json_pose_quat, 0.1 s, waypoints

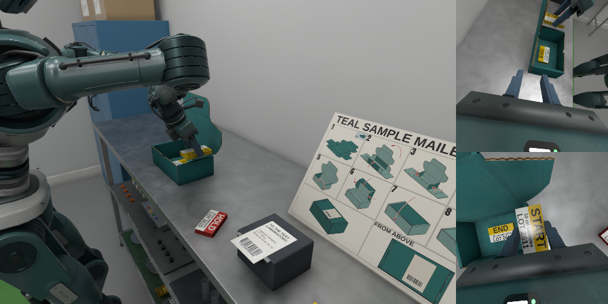R 461 -117 115, 45 1 -89, 2 -100 0, 49. L 522 192 188, 2 -74 -67, -100 -3 0, 36. Base. Camera 78 -884 474, 51 76 -40, 83 -56 -1
{"right": {"position": [0.461, -0.117, 0.115], "rotation": [0.004, -0.973, -0.009, -0.232], "gripper": 0.049}, "left": {"position": [0.522, 0.192, 0.188], "rotation": [0.284, 0.655, -0.636, 0.292], "gripper": 0.036}, "base": [0.000, 0.000, 0.000]}

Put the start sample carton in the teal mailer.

{"right": {"position": [0.466, -0.023, 0.102], "rotation": [-0.002, -0.973, 0.001, -0.230], "gripper": 0.047}, "left": {"position": [0.522, 0.192, 0.189], "rotation": [0.282, 0.655, -0.637, 0.294]}}
